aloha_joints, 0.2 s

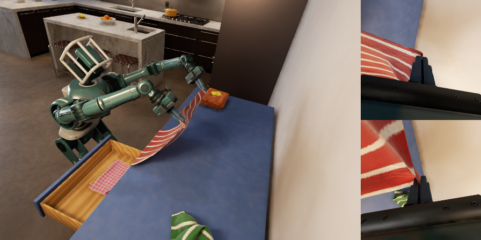R joints 125 22 -98 50 -90 64 -61, 706 -185 1221, 81 9 -58, 58 -1 82, 2. L joints 119 24 -90 45 -69 59 98, 706 155 1221, 72 -47 -51, 58 0 82, 2. Torso joints 271. Base. Camera 938 -928 1761, -25 78 -57, 93 37 10
[2.080, 0.421, -1.577, 0.778, -1.203, 1.022, 1.710, 0.02, 2.175, 0.380, -1.713, 0.872, -1.570, 1.111, -1.063, 0.02, 0.271, 0.000, 0.000, 0.000]

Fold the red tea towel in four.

[2.088, 0.398, -1.568, 0.740, -1.202, 1.022, 1.692, 0.00, 2.183, 0.366, -1.703, 0.831, -1.565, 1.115, -1.094, 0.00, 0.271, 0.000, 0.000, 0.000]
